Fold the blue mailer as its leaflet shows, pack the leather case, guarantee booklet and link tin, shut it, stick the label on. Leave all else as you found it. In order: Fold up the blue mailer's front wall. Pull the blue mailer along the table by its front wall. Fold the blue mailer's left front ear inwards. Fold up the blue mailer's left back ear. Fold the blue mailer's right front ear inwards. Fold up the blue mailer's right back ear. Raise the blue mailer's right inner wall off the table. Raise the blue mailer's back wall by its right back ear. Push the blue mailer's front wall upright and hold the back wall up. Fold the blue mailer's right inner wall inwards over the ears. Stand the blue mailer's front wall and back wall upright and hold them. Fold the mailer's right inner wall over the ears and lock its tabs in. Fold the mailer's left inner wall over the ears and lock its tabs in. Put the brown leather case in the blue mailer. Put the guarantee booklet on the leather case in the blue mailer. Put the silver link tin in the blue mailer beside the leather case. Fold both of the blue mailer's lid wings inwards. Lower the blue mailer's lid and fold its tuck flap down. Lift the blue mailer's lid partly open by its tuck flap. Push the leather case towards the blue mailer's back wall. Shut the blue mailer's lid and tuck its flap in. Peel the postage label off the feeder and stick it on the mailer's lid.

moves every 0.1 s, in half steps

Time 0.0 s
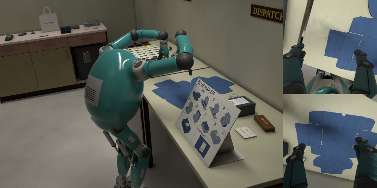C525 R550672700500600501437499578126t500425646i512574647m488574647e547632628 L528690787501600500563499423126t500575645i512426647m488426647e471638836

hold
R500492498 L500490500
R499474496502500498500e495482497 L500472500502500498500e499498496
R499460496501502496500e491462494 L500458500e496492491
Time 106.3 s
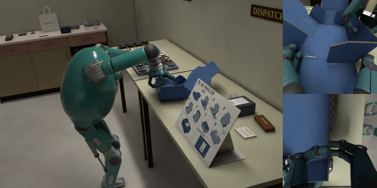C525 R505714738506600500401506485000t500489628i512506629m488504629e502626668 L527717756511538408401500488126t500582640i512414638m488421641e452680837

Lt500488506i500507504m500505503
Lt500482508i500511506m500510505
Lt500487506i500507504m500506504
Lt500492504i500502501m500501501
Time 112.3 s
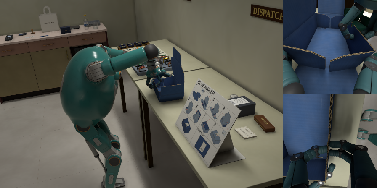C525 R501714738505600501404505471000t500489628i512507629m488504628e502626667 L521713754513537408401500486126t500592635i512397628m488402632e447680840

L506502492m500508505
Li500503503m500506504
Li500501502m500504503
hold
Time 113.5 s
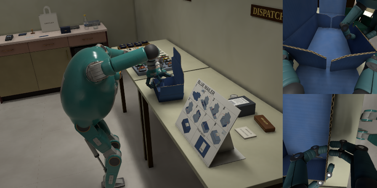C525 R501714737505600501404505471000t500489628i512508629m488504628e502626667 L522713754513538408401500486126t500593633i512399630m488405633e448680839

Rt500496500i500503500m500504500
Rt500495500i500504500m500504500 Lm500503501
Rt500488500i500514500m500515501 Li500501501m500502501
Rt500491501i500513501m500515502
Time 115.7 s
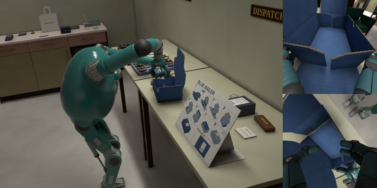C525 R514683706503600506413500549047t500467629i512531630m488531631e491610631 L522713754512538408401500487126t500591634i512400631m488406634e448680839

R536488403506550504500e462500425 Lt500494504i500505503m500505503
R535494403506546504500e462508427 Lt500493504m500506503
R535498403506542506500e464514433 Lt500493504i500505504m500507504
R535508401506540506500e466520439 Lt500492504i500505503m500508504
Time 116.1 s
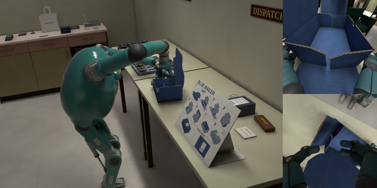C525 R522681685502600510436494576047t500467629i512531630m488531631e482612615 L522713754512538408401500487126t500589636i512403632m488408635e448680839

R535508401508540506500e461516443 Lt500492505i500505504m500509505
R535508401508540506500 Li500505503m500509505
R535506403506538504500 Lt500491505i500505503m500510505
R530508411506534504500 Lt500490505i500506503m500512506
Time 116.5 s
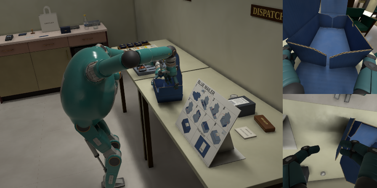C525 R529683667502599514458488590047t500467629i512531630m488531631e475616604 L522713754512538408401500487126t500587637i512406634m488409635e448680839

R526506423506530504500 Lt500489506m500513507
R517504446504520504500 Lt500488506i500505503m500514507
R511504468502512502500 Lt500487506i500506503m500515507
R506502486500506500500 Lt500486507i500507504m500516508
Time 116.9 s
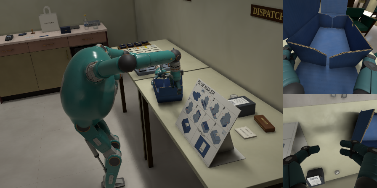C525 R535684652502598518477483596047t500467629i512531630m488531631e471618600 L522713754512538408401500487126t500586638i512407634m488410636e448680839

Lt500485507m500517508
Li500508505m500518509
Lt500484507m500519509
R494502504 Lt500483507i500509505m500520509
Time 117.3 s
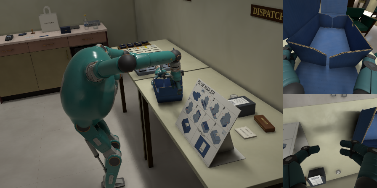C525 R535684652502598518478483596047t500467629i512531630m488531631e471619599 L522713754512538408401500487126t500586638i512407634m488410636e448680839

R466518515504506496500 Lt500482508m500521509
R437540528510512492500e455506465
R439564530514510492500e461510469 Lt500482507i500516508m500513506
R459574533518506494500 Lt500512496i500503503m500490498
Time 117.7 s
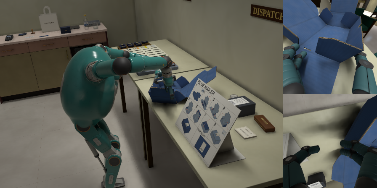C525 R524694658508596525483476596047t500467629i512531630m488531631e464620594 L522713753512538408401500487123t500566647i512420641m488430645e448680839

R479566539518500498500
R493532528512498498500
R500508512 Lt500506497m500496498
hold
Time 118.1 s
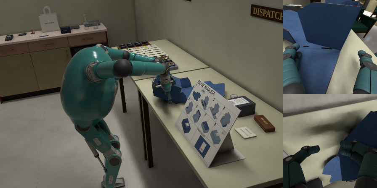C525 R522700663508594532483470594047t500467629i512531630m488531631e465622593 L522713754512538408401500487126t500583641i512417641m488418642e448680839

L500500500
hold
L500500500
R484480488
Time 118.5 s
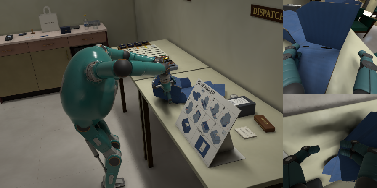C525 R522700662508594532483470594047t500467629i512531630m488531631e465622594 L522713753512538408401500487126t500584640i512417641m488417641e448680839

R463452469498498500500i500499500m500498500
R442446487496490498500t500504500i500496500m500496500
R427458524490480496500
R425468552488476494500t500502500i500499500m500499500
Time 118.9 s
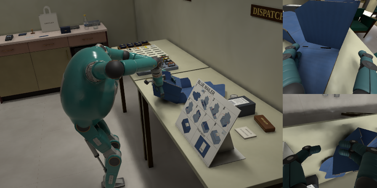C525 R511691661508595529475474593041t500470629i512528630m488528631e456621589 L522713753512538408401500487126t500584640i512417641m488417641e448680839

R424470560486474494500t500505499i500497499m500497499
R426472564486472496500t500501500i500499500m500499500
R428472568486472496500t500504499i500496499m500496499e537468533
R444474579486466496500t500499501i500500501m500500501e557456553
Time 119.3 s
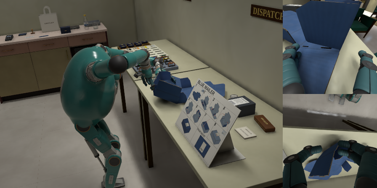C525 R493684675508598519453487587035t500474629i512526630m488526630e460617593 L522713753512538408401500487126t500584640i512417641m488417641e448680839

R462478589484458496500
R488484596482452498500
R511490598482450498500t500499500i500501500m500501500
R530496597484450500500
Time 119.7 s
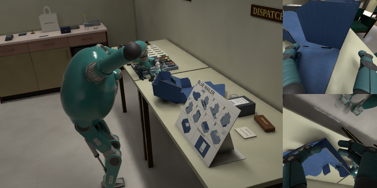C525 R491681696506600508425499566038t500472630i512527631m488527631e478607614 L522713754512538408401500487126t500584640i512417641m488417641e448680839

R538500593484452500500e567484620
R540502591488456498500e553494611
R540504593490460498500e545504607
R540508593492468500500e535508605
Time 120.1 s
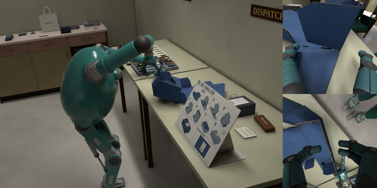C525 R499682716504600500408504538038t500472630i512527631m488527631e491606639 L522713753512538408401500487126t500584640i512417641m488417641e448680839

R538506593494474498500
R532508585498480498500
R526504575500484498500
R519506554500490500500
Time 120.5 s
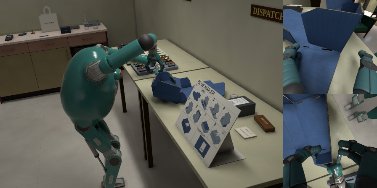C525 R505683734505600498403505524038t500472630i512527631m488527631e496609658 L522713754512538408401500487126t500584640i512417641m488417641e448680839

R513504536500494500500
R508500518
hold
hold
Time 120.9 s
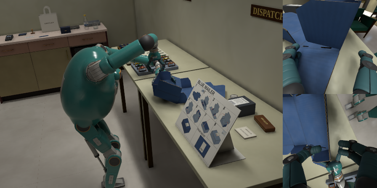C525 R507684737505600499403505523038t500472630i512527631m488527631e497611663 L522713754512538408401500487126t500584640i512417641m488417641e448680839

hold
hold
R502520500e502504504
R502540500e506514504
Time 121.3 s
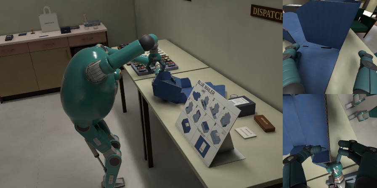C525 R507687737505600499403505523038t500472630i512527631m488527631e497611663 L522713753512538408401500487126t500584640i512417641m488417641e448680839

R502550498e508518504
R504548498t500505500i500496500m500496500
R504550498t500506500i500495500m500495500
R502542500i500495500m500495500
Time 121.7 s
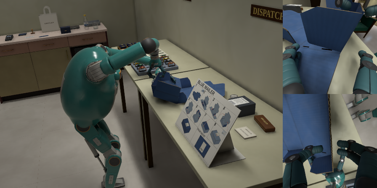C525 R507697737505600499403505523030t500476630i512523631m488524631e499616665 L522713754512538408401500487126t500584640i512417641m488417641e448680839

R500528500500498498500i500495500m500495500
Rt500502500i500495500m500495500
R500500500500500500500t500502500i500495500m500495500
Rt500503500i500495500m500495500
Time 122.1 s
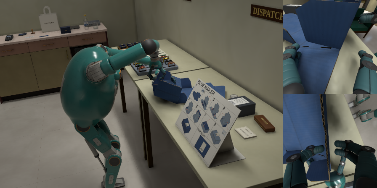C525 R507699737505600499403505522022t500479630i512518631m488518631e499618665 L522713754512538408401500487126t500584640i512417641m488417641e448680839

Rt500504500i500495500m500495500
Rt500504500i500495500m500495500
Rt500504500i500495500m500495500
Rt500504500i500495500m500495500
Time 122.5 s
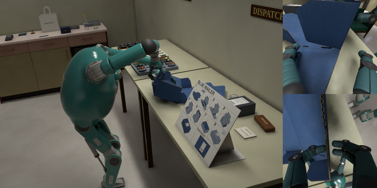C525 R507699737505600499403505523012t500483630i512512631m488512631e499618665 L522713754512538408401500487126t500584640i512417641m488417641e448680839

Rt500504500i500495500m500495500
Rt500504500i500495500m500495500
Rt500505500i500495500m500495500
Rt500505500i500496500m500496500
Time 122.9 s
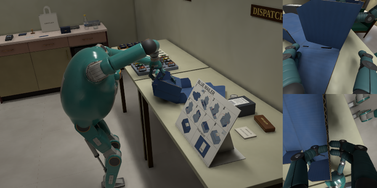C525 R507699737505600499403505523001t500488630i512506631m488507631e499618665 L522713753512538408401500487126t500584640i512417641m488417641e448680839

Rt500502499
Rt500506495i500495496m500495496
Rt500512490i500490492m500489492
Rt500517487i500486490m500486490
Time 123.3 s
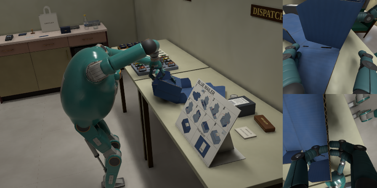C525 R507699737505600499403505523000t500490629i512505630m488505630e499618665 L522713753512538408401500487126t500584640i512417641m488417641e448680839

hold
R498504500t500517488m500486491
R494520502 Lm500501500
R490540502i500486491 L500498504t500496503i500504503m500504503
R492546502500494500500 L497482520t500488505i500511505m500511505
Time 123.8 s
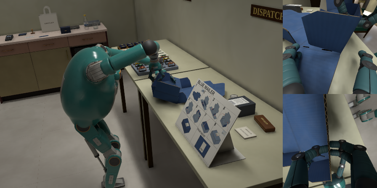C525 R506703737505600499403505522000t500491629i512505630m488505630e500620666 L522713754512538408401500487126t500583641i512418642m488418642e448680839

R496542502500488500500 L495464540t500488505i500512505m500511505
R498532502500482502500e504516506 L493454550t500491503i500511503m500511503
R500524502500480502500 L495454550t500496501i500511501m500511501
R504514500500480502500 L507456544498500502500t500497500i500513500m500513500
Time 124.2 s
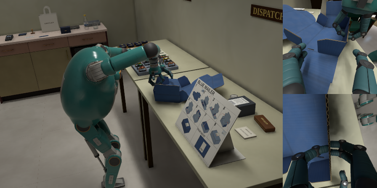C525 R506710737504600499401505511000t500490629i512505630m488505630e501624667 L521704763513538408401500487121t500571646i512432647m488432647e444675844

R506510498500478502500 L519460537494498504500t500496500i500512500m500511500
R508504498500478502500 L529468525492496506500t500490500i500512500m500511500
R506504498500478502500 L536478513494496508500t500490500i500512500m500512500
R506504500500478502500 L538482505494496508500t500491499i500512500m500512500
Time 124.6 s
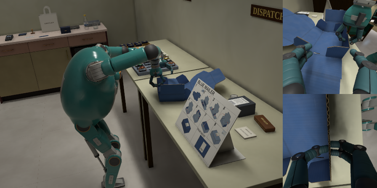C525 R507712737503600500400503495000t500490629i512505630m488505630e502626666 L527697769513534407401495484096t500561646i512448647m488447647e447673843

R506504500500480502500 L540486503492496506500t500492499i500512500m500512500
R504510500500486502500 L540488503492496506500t500492500i500512500m500512500
R502514500 L540488503492496506500t500491500i500512500m500512500
L538486503492496508500t500490500i500512500m500512500
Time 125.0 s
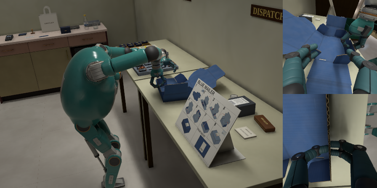C525 R508714737502600501401502485000t500490629i512505630m488505630e502628666 L535694770514530405402489482072t500551646i512462647m488462647e453674838

L538486503492494508500t500490500i500511500m500512500
R500504498500498502500 L540488503492494506500t500490500i500505500m500505500
L540486501492496506500t500489500i500505500m500505500e531510467
L540486501494496506500t500488500e533512463
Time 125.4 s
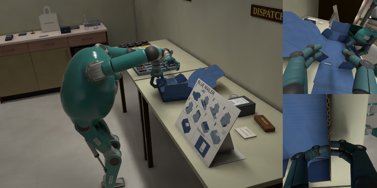C525 R508714737502600501401502485000t500490629i512506630m488505630e502629666 L544691770516524404404483480050t500539646i512472647m488471647e460675832

L538488501494496506500t500488500
L522494503t500493499i500507499m500507499
L508498500498498502500t500497500i500501500m500501500
Lt500499500i500499500
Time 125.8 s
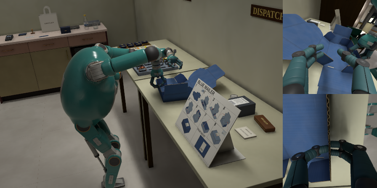C525 R508714737502600501401502485000t500490629i512505630m488505630e502628666 L549689771517522404404480479035t500528645i512477646m488476646e464675827

Lt500499500
L504502498
L518512482m500499500
L537522463500502500500
